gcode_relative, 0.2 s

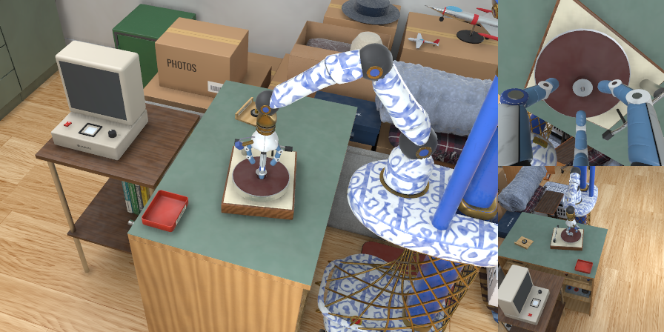R 516 106 975, 1 0 -100, 24 -97 0, 66, tips 0 -47 147, 33 19 147, -33 19 147. Base. Camera 227 1250 2070, 21 -70 -68, -95 -31 3

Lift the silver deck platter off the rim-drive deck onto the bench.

G91 G1 X2.3 Y-0.6 Z-13.6 A-0.1 B0.2 C0.2 S54.3
M100 (thumb) 0.0 3.5 0.0
M100 (index) -2.7 -1.6 -0.5
M100 (middle) 3.4 -2.0 -0.4
